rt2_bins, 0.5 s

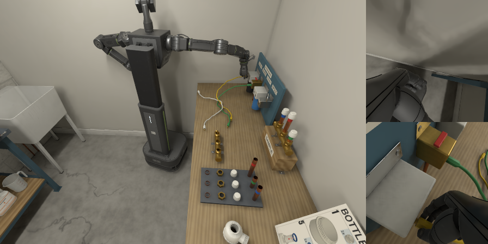R 384 -708 1004, 58 -10 -81, -81 -19 -56, 13, tips 11 28 104, 19 54 105, 4 54 105, -8 36 47, -18 35 42. L 164 166 967, -7 -96 -28, -46 -22 86, 81, tips 13 10 103, 18 -89 104, 3 -90 105, -11 -90 102, -24 -88 86. Base. Camera -1110 -741 1723, 68 31 -66, 37 -93 -5

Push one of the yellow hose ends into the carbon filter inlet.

0 133 139 119 138 130 124 196 127 122 129 128 132 129 128 132 129 128 128 128 128 128 128 128 128 128 128 128 128 0 128 128 128 128 128 128 128 128 128 128 128 128 128 128 128 128 128 128
